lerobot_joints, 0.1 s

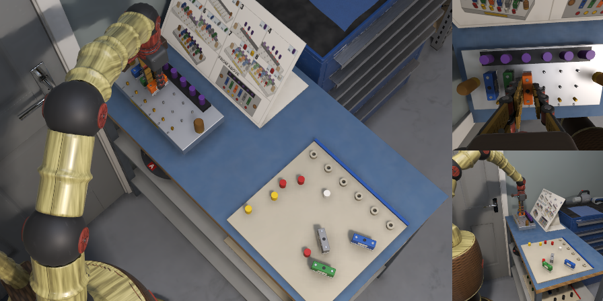R joints -41 30 24 75 0 52 36, 538 444 94, 0 0 -100, 9 -100 0, 17. Torso joints 250. Camera 185 -400 1658, 22 33 -92, 80 -60 -3
{"j1.pos": -41.2, "j2.pos": 29.6, "j3.pos": 23.5, "j4.pos": 74.5, "j5.pos": -0.1, "j6.pos": 51.8, "j7.pos": 35.9, "grip.pos": 13, "t1.pos": 249.7}

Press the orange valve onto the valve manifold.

{"j1.pos": -41.1, "j2.pos": 30.2, "j3.pos": 23.6, "j4.pos": 74.2, "j5.pos": -0.1, "j6.pos": 51.6, "j7.pos": 35.4, "grip.pos": 0, "t1.pos": 249.7}
